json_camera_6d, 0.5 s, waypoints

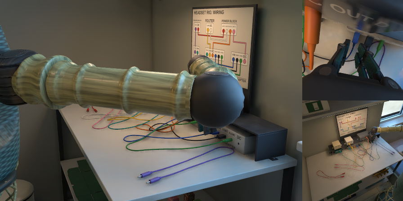R 208 99 1190, 16 93 32, 39 23 -89, 25. Camera 464, -1 -97 -26
{"arm": {"position": [0.208, 0.099, 1.190], "rotation": [0.905, -0.268, 0.330, 0.394, 0.234, -0.889], "gripper": 0.025}}

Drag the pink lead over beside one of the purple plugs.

{"arm": {"position": [0.177, 0.013, 1.167], "rotation": [0.906, -0.265, 0.331, 0.393, 0.234, -0.889], "gripper": 0.025}}
